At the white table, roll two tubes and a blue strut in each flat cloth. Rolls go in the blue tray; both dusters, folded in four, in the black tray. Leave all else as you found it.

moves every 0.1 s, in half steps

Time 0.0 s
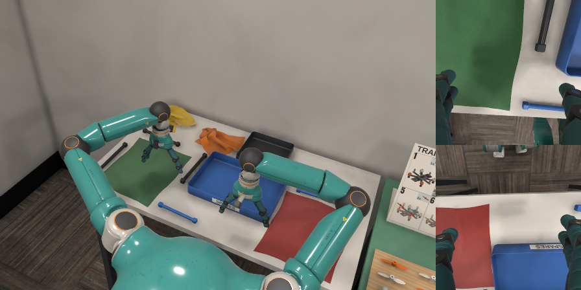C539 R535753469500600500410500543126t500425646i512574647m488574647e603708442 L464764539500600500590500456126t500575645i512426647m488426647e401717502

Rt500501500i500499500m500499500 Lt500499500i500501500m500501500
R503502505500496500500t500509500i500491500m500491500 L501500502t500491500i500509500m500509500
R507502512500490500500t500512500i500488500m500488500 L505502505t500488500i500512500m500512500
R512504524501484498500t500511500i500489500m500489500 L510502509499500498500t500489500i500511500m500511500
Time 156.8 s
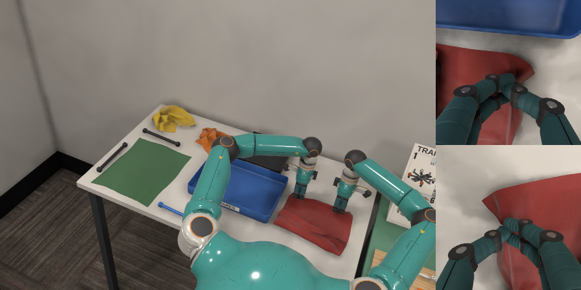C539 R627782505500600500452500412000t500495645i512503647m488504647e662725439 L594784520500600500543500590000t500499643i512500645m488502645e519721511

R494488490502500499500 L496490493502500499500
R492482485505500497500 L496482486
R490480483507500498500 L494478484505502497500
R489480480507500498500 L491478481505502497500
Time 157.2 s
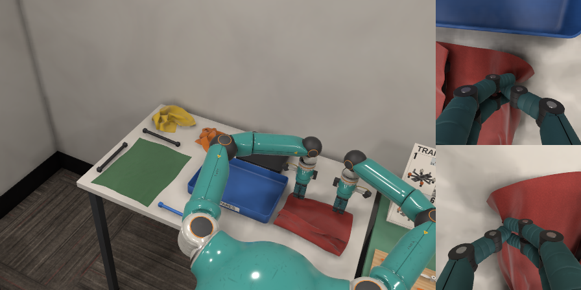C539 R626779502501600503452503413000t500495645i512503647m488504646e664723437 L593780518501600502544498590000t500498642i512501644m488502645e517719511

R487482480505500497500 L490480478505500497500
R488482478505500497500 L490484478507500498500
R486484475505500497500 L490484478507502498500
R486486475505500497500 L490486476505502497500t500505502i500497501m500496501
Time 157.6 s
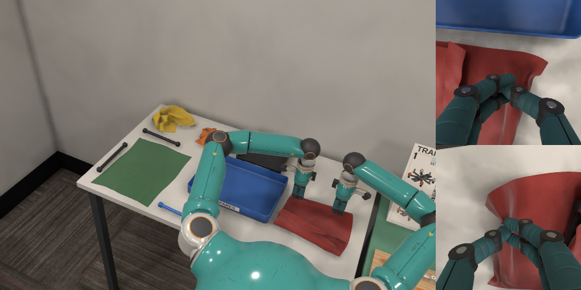C539 R623775498504600507452508413000t500495645i512503647m488504646e666721434 L590777514503600507544492589000t500498642i512501644m488502645e513716511

R484488475505500497500 L491488474505502497500
R487490473505500497500e509482484 L489490474505500497500t500501500i500499500m500499500
R487492473505500497500e509484484 L487490473505500497500t500495498i500505498m500504498
R485494473505500497500 L487492473505502497500t500498499i500503499m500503499
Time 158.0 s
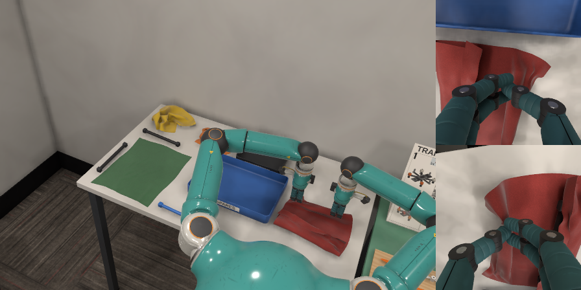C539 R620773492506599511452513413000t500495645i512503647m488504646e667718431 L588774508506599511545488589000t500500643i512498645m488499645e510713511

R485498473505500497500 L486498475505502497500t500502500i500499500m500499500
R486496475505500497500 L488496476505502497500t500506501i500497501m500496501
R487498473503500497500 L487498473504500499500
R485498471503502497500 L487498473505500497500t500504501i500498501m500497501
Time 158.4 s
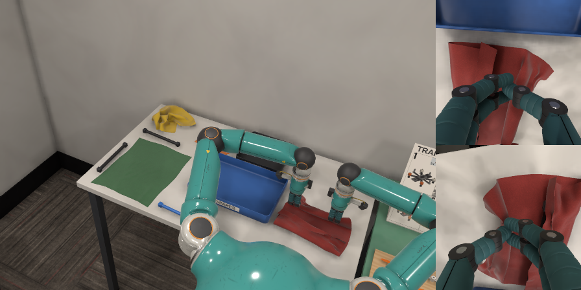C539 R617772486508599515452517414000t500495645i512503647m488504646e669717429 L585773503508599514545484588000t500501642i512498645m488499645e507712511

R485498473505502497500 L487500473505500497500e490486497
R485498473505500497500 L487500473504502499500i500497501
R487498473504500499500 L487498473504502499500t500504501
R487500471504500499500 L486500475505500497500m500496501
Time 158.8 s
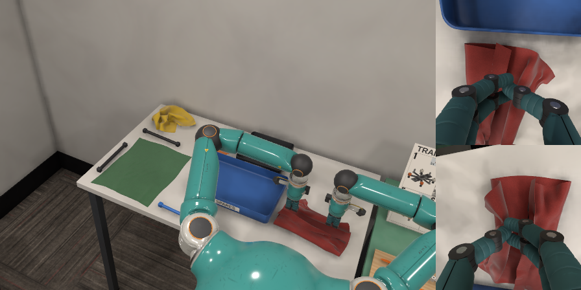C539 R614772480510598518452521415000t500495645i512503647m488504646e669716428 L582773497509598518546480587000t500501642i512498645m488499645e506710511

R485500473503500497500 L486500475505500497500i500496501
R488500478503502497500 L490500478t500505502
R490500483 L492500485502500499500i500496502m500495502
L496500493t500505501i500496502
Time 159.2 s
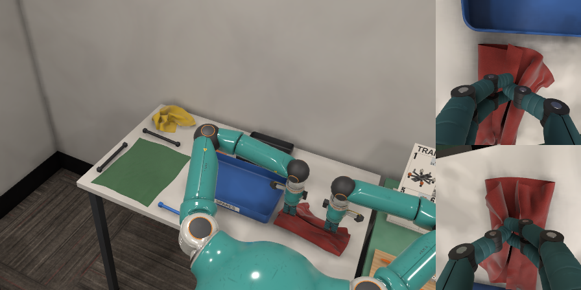C539 R611772476512597521452524416000t500495645i512503647m488504646e669715427 L580773493511597521545476586000t500502641i512498645m488499645e505709511

hold
Lt500506501i500495502m500494502
hold
hold
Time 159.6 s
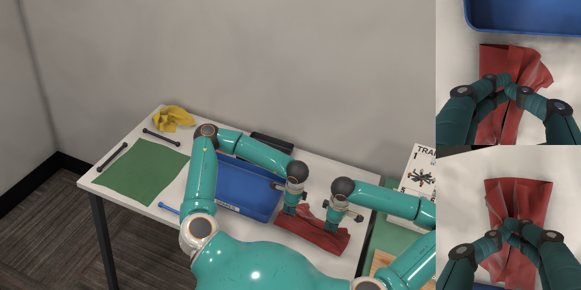C539 R611772475512597521452524416000t500495645i512503647m488504646e669715427 L580773492511597521545476586000t500505641i512495646m488496646e505709511

hold
Lt500495498i500505498m500504498
Lt500484493i500513494m500513494
Lt500506503i500499501m500499501
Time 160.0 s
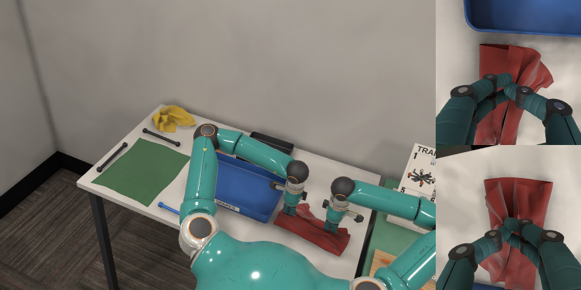C539 R611772475512597520451524416000t500495645i512503647m488504646e669715427 L580773492511597521545476586000t500502641i512497645m488497645e505709511

Lt500507504
Lt500506503
Lm500499501
Lt500500501i500501500
Lt500499501m500501500
hold
Lt500497500
Lt500492496i500508496m500509496
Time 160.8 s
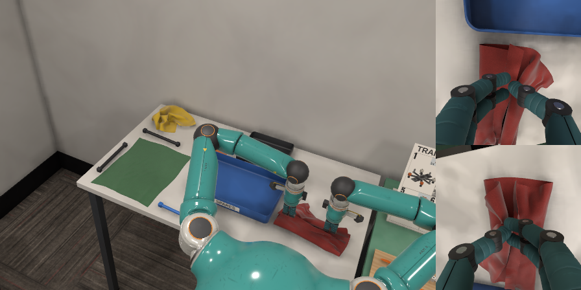C539 R611772475512597520452524416000t500495645i512503647m488504647e669715427 L580773492511597521545476586000t500508645i512495647m488494647e505709511

Lt500483490i500515492m500516492
Lt500478486i500520489m500520489
Lt500484491i500514493m500514493
Lt500492495i500507496m500507496
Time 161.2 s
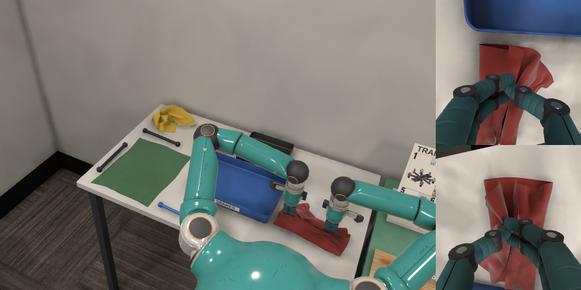C539 R611772475512597520452524416000t500495645i512503647m488504646e669715427 L580773492511597521545476586000t500503642i512500645m488500645e505709511

Lt500499499i500502499m500502499
Lt500504501i500498501m500498501
Li500498501m500498501
hold
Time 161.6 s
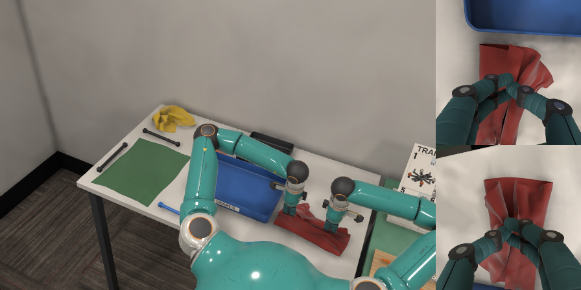C539 R611772475512597520452524416000t500495645i512503647m488504646e669715427 L580773492511597521545476586000t500506644i512498646m488498646e505709511

hold
hold
hold
hold
hold
hold
Lt500500501i500501500m500501500
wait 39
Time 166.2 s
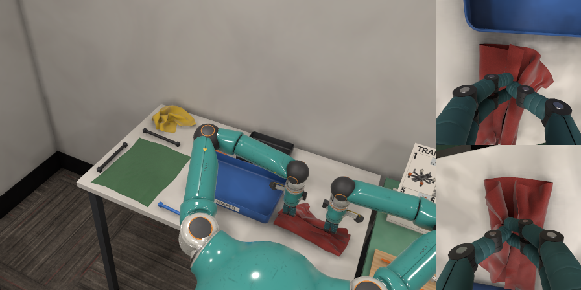C539 R611772475512597520452524416000t500495645i512503647m488504647e669715427 L580773492511597521545476586000t500506644i512498646m488498646e505709511

L507500510498502501500
L515500521493504504500t500505500i500495500m500495500
L522500531490504506500t500512501i500486501m500486501
L529500537488506507500t500516501i500486500m500486500
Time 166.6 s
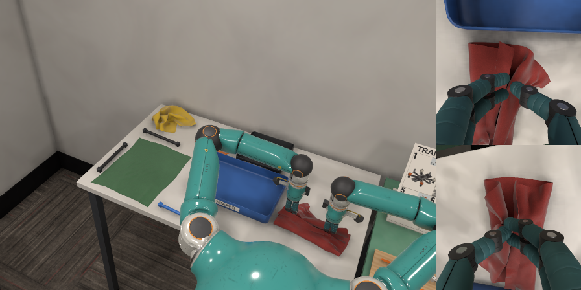C539 R611772475512597520451524416000t500495645i512503647m488504647e669715427 L583773497509598515548482586006t500514645i512490646m488490647e506710511

L533502538487508509500i500485500m500485500
L531502536487508509500i500490500m500490500
L530506533488506507500
L530510533488504505500
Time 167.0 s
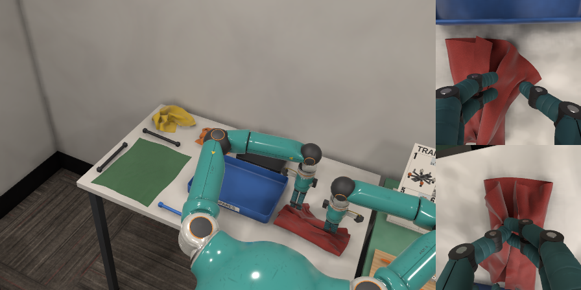C539 R611772475512597520452524416000t500495645i512503647m488504647e669715427 L590774505503600505553494584027t500523645i512479646m488479646e512714511

L531520530493504504500
L530530525493504504500
L524530519495504503500
L515522513498502501500
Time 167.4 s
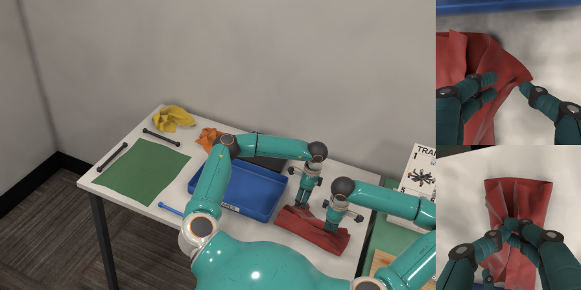C539 R611772475512597520452524416000t500495645i512503647m488504647e669715427 L596780509500600500556500583027t500523645i512478647m488478647e520718511

L509512507
L503506503500500500500
hold
hold
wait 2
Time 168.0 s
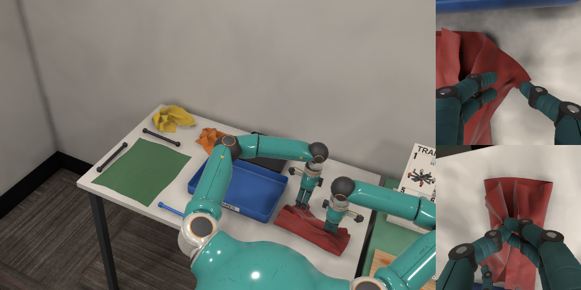C539 R611772475512597520451524416000t500495645i512503647m488504647e669715427 L596781510500600500556500583027t500523645i512478647m488478647e521719510

hold
hold
hold
hold
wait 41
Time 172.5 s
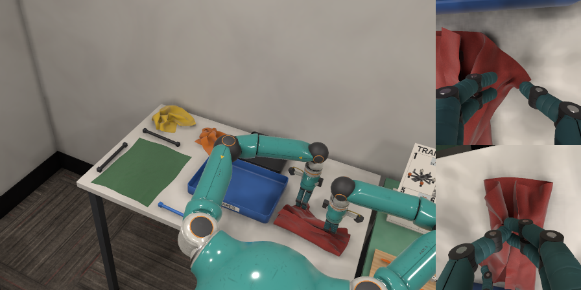C539 R611772475512597520452524416000t500495645i512503647m488504647e669715427 L596781510500600500556500583027t500523645i512478647m488478647e521719510

L499504502500502500500t500501500i500499500m500499500
L499510504500504500500
L499514504500506500500
L501514504500506500500
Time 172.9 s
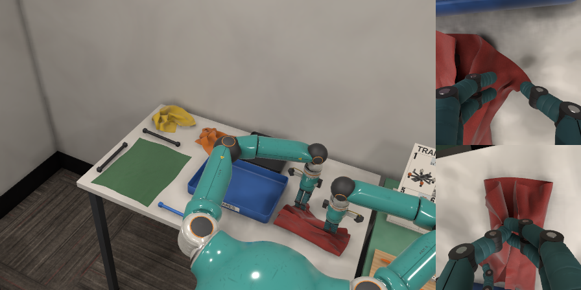C539 R611772475512597520452524416000t500495645i512503647m488504647e669715427 L596783511500600500558500581029t500524645i512477647m488477647e521720511

L501514504500504500500
L499514504500504500500
hold
L499504502
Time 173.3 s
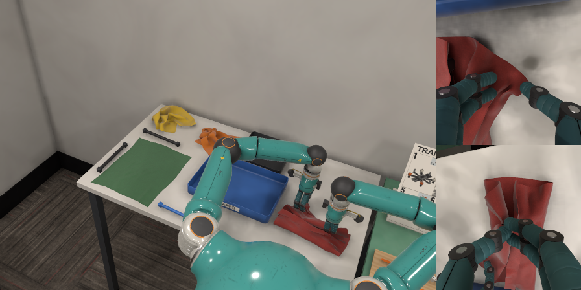C539 R611772475512597520452524416000t500495645i512503647m488504647e669715427 L596785511500600500560500580029t500524645i512477647m488477647e521722511

hold
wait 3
L500502500
L500508500
L500512500
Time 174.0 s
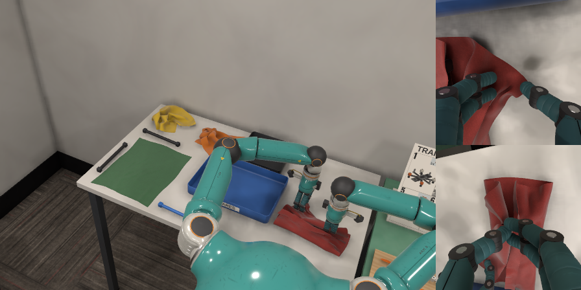C539 R611772475512597520452524416000t500495645i512503647m488504647e669715427 L596786511500600500560500580029t500524645i512477647m488477647e521722511

L500512500
L500510500
L500508500
L500508500
hold
L500506500t500501501
Li500499501m500499501
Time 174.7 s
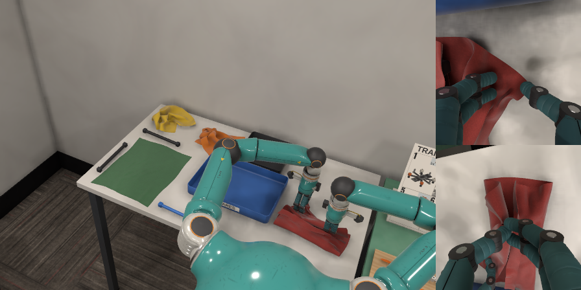C539 R611772475512597521452524416000t500495645i512503647m488504647e669715427 L596788511500600500560500580029t500524645i512478646m488478646e521723511

hold
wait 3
Lt500499500i500501500m500501500
L498506499t500495500i500505500m500505500
L497506497
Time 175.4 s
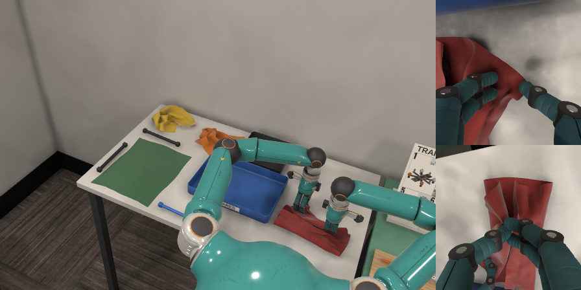C539 R611772475512597521451524416000t500495645i512503647m488504647e669715427 L596787511500600500560500580024t500521645i512480646m488480646e521723511

L497506495t500495500i500505500m500505500
L495506495t500495500i500505500m500505500
L495506495t500495500i500504500m500504500
L495504495t500495500i500504500m500504500
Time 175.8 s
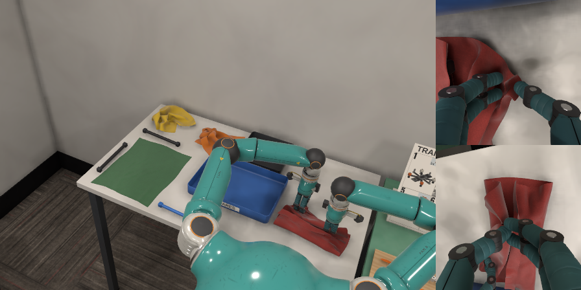C539 R611772475512597521452524416000t500495645i512503647m488504647e669715427 L595788510501600500560500580012t500515645i512486646m488485646e520723511

L495506495t500496500i500504500m500504500
L495506495t500496500i500504500m500504500
L495506495t500496500i500504500m500504500
L495506495t500496501i500504501m500504501
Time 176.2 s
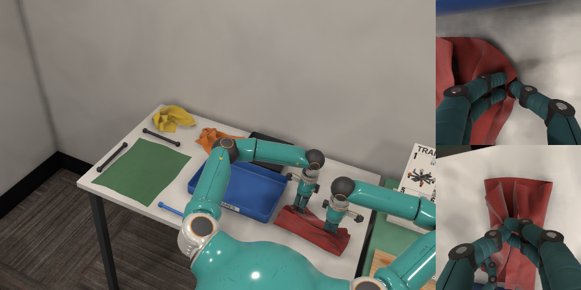C539 R611772475512597521452524416000t500495645i512503647m488504647e669715427 L594788509501600500560500580002t500510645i512491646m488490646e519723512

Lt500496501i500504501m500504501
Lt500496500i500504500m500504500
L498506499t500495500i500505500m500505500
Lt500499500i500505500m500506500
Li500506500
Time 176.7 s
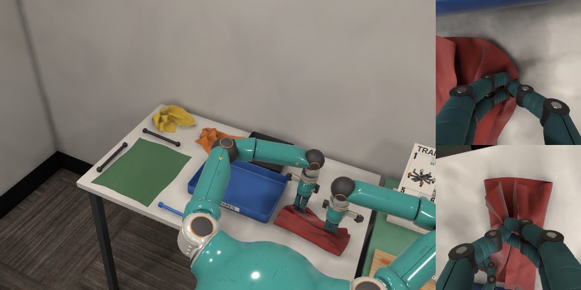C539 R611772475512597521452524416000t500495645i512503647m488504647e669715427 L594787509501600500560500580000t500508646i512494648m488494648e519723512

Lt500496498i500503498m500504498
Lt500484493i500511495m500511495
Lt500475486i500517490m500517490
L498506501t500472483i500521488m500521488
hold
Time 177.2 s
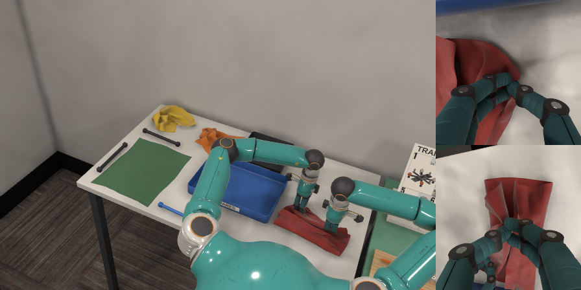C539 R611772475512597521452524416000t500495645i512503647m488504647e669715427 L594787509501600500560500580000t500506646i512496646m488495647e519723512

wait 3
L498500499
L496498499
L496492499
L496486499
L496484499
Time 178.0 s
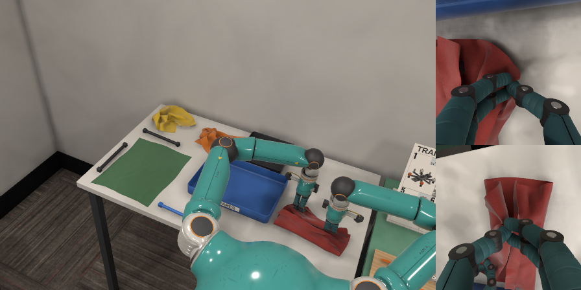C539 R611772475512597520452524416000t500495645i512503647m488504647e669715427 L593786508500600500560500580000t500506646i512496646m488495647e518722512

L496484499
L498486499
L498490499
hold
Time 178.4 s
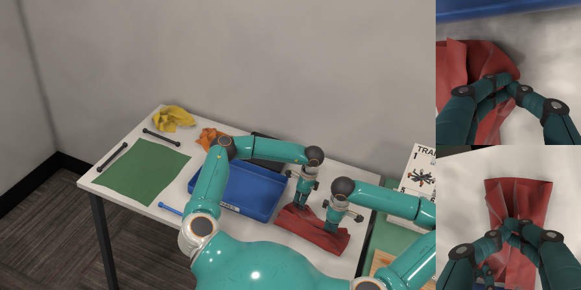C539 R611772475512597521452524416000t500495645i512503647m488504647e669715427 L593783508500600500560500580000t500506646i512496646m488495647e518721512

hold
hold
hold
hold
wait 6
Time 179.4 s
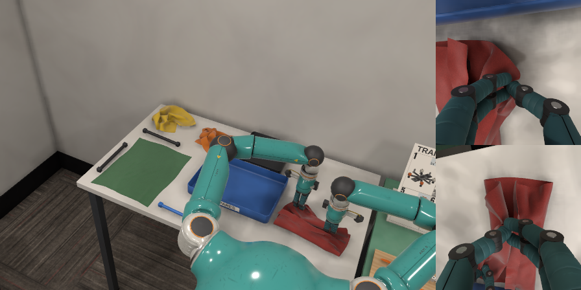C539 R611772475512597520452524416000t500495645i512503647m488504647e669715427 L593783508500600500560500580000t500506646i512496646m488495647e518720512

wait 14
R502498501 L498494499
R501496502 L495488496502498501500
R503494505 L493482496502496499500
R502492507 L491478495505496497500
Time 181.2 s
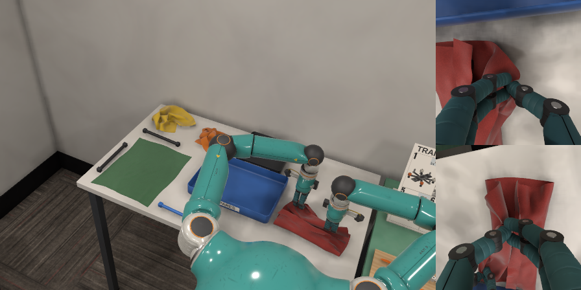C539 R612771476512597520451524416000t500495645i512503647m488504647e669715427 L592781508500600501559499581000t500506646i512496646m488495647e517719512

R504490507499500502500 L489476495505496497500
R502490507498498501500 L488478492505498497500
R503492505 L488480492503496497500
R501492504 L488480492503496497500
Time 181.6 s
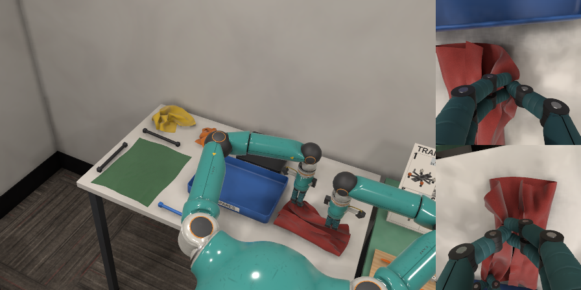C539 R612769477511597519452522415000t500495645i512503647m488504647e669714427 L589776506503600504557495582000t500506646i512496646m488495647e513716512

R501490502499500502500 L488478492502496499500
R501490502 L486480492504496499500
R501490502 L486480490504496499500
R500488500 L484482489502496499500
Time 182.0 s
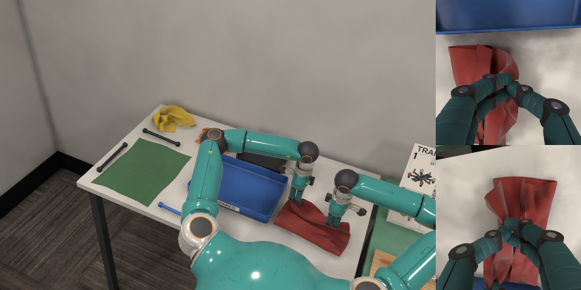C539 R612767478510598519452522415000t500495645i512503647m488504647e669714427 L586772505504600508554492584000t500506646i512496646m488495647e510713511

R500488500 L482482491503496497500
R502488501498500499500 L482482489503496497500
R502488499 L483482487502496499500
R501490498 L483484487504496499500
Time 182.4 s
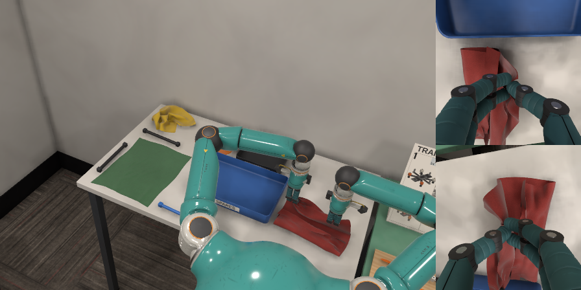C539 R613765478510598518452521415000t500495645i512503647m488504647e669713426 L583768502506599510552489585000t500506646i512496646m488495647e506711511

R500492500 L485486487504496499500
R500492500 L485488485505496497500
R499492498 L485490481505496497500
R497492495 L485490481505496497500
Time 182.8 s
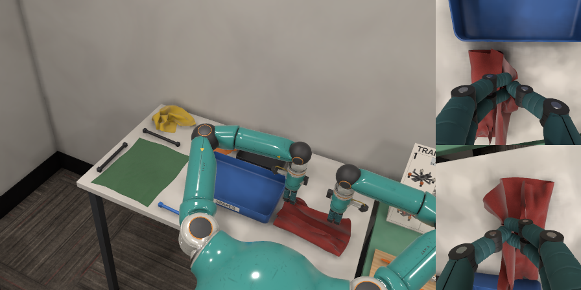C539 R613763477510598518452521415000t500495645i512503647m488504647e669712426 L580765500507599513549485586000t500506645i512496646m488495647e503708511

R496494493 L485492481505496497500
R496496491 L485494479505496497500
R496496491 L488494482
R496498493 L493496488502498499500e490488497
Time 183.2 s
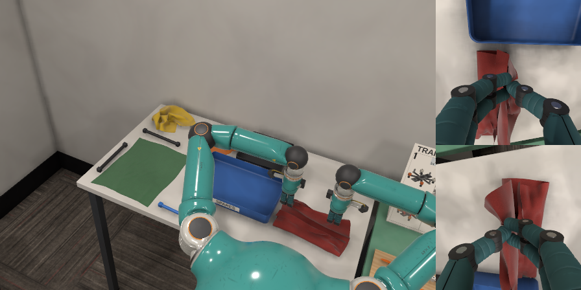C539 R612762476510598519452521415000t500495645i512503647m488504646e669711426 L576763495509598517546481586000t500506645i512496646m488495647e500707510

L496498493
hold
hold
hold
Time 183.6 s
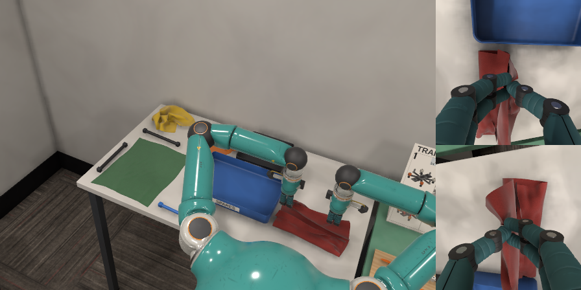C539 R611762475510598518452521415000t500495645i512503647m488504646e669711426 L576763494509598518546480587000t500506645i512496646m488495647e500705510

hold
hold
hold
hold
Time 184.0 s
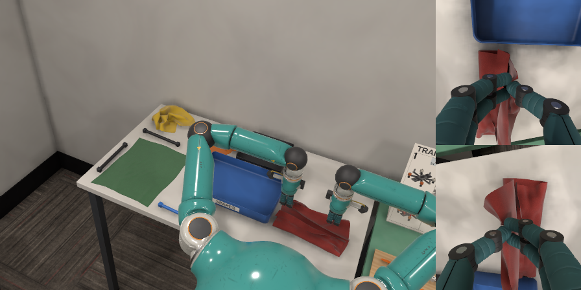C539 R611762475510598518452521415000t500495645i512503647m488504646e669711426 L576763494509598518546480587000t500506645i512496646m488495647e500705510

hold
hold
hold
hold
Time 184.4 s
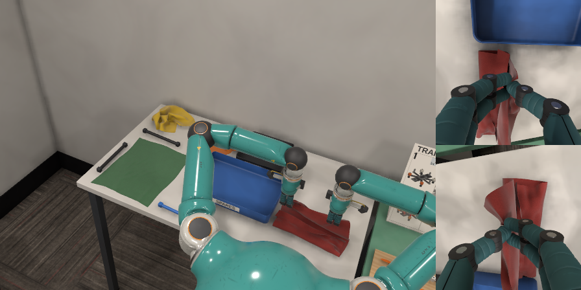C539 R611762475510598518452521415000t500495645i512503647m488504646e669711426 L576763494509598518546480587000t500506645i512496646m488495647e500705510

hold
hold
hold
hold
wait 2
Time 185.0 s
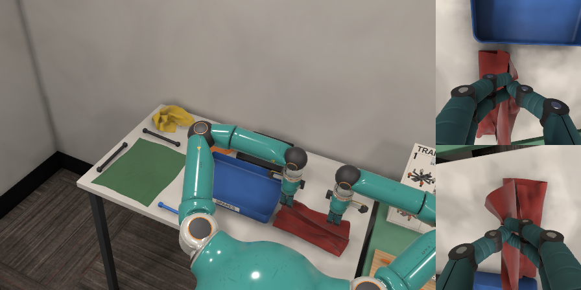C539 R611762475510598518452521415000t500495645i512503647m488504646e669711426 L576763494509598518546480587000t500506645i512496646m488495647e500705510

R498500493 L497500495
R495500488500502500500 L493502490
R490502483 L490504483501502498500
R488504478498502501500 L488504478
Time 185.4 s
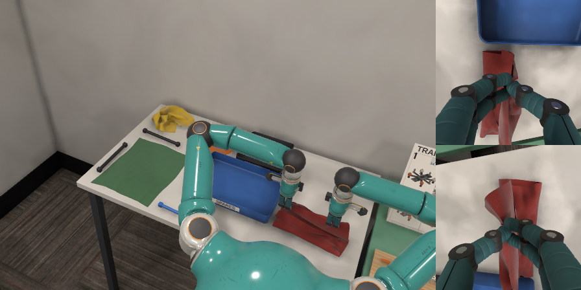C539 R610762472510598518451521415000t500495645i512503647m488504646e669711426 L574764491510598518546479586000t500506645i512496646m488495647e499705510

R488506476 L488506478500502500500
R490508476498502501500 L488508478
R490508476 L490508478500502500500
R490510478498502501500 L489510480
